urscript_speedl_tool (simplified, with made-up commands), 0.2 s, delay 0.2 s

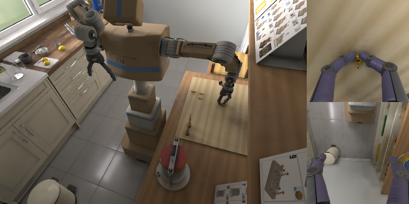R -313 565 714, 0 100 0, 94 0 -34, 126, tips 0 -74 146, 0 74 147. L 421 929 803, 0 100 0, 93 0 36, 8, tips 0 13 146, 0 -12 147. Base. Camera 957, -5 74 67, 100 7 0

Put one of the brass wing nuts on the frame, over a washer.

right: speedl(in_tool([0.000, 0.000, 0.000, 0.00, 0.00, 0.00]), a=5)
right: rq_move(0)
right: set_thumb([0.000, 0.000, 0.000])
right: set_index([0.000, 0.000, 0.000])
left: speedl(in_tool([0.000, 0.000, 0.000, 0.00, 0.00, 0.00]), a=5)
left: rq_move(255)
left: set_thumb([0.000, -0.015, 0.000])
left: set_index([0.000, 0.017, 0.001])
set_base([0.000, 0.000, 0.00])
